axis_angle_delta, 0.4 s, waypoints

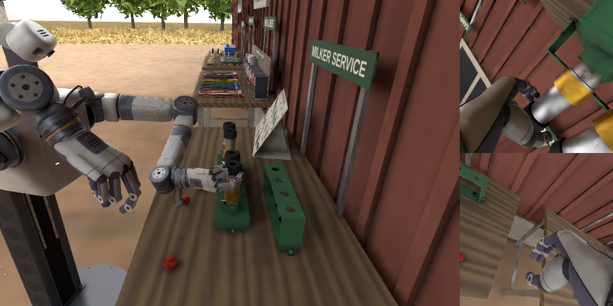R 504 -305 335, -1 -1 -100, 100 0 -1, 24, tips 15 27 124, 24 66 125, 6 67 125, -10 40 66, -21 39 59. L 634 97 198, 70 68 21, -70 71 1, 66, tips 15 -6 124, 24 -87 126, 7 -87 125, -10 -41 63, -22 -40 56. Base. Camera 797 -680 641, -20 88 -43, 97 22 1

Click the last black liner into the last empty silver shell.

right position: 0.0 0.0 0.0; thumb: -0.1 -0.1 0.0; index: 0.0 0.1 0.1; middle: 0.0 0.0 0.0; ring: 0.0 0.0 0.0; little: 0.0 0.0 0.0
left position: 0.0 0.0 0.9; rotation: -0.23 -0.95 0.20 0.1; gripper: 6.5; thumb: 0.0 0.0 0.0; index: 0.0 0.0 0.0; middle: 0.0 0.0 0.0; ring: 0.0 0.1 0.3; little: 0.0 0.0 0.2
base: 0.0 0.0 0.0
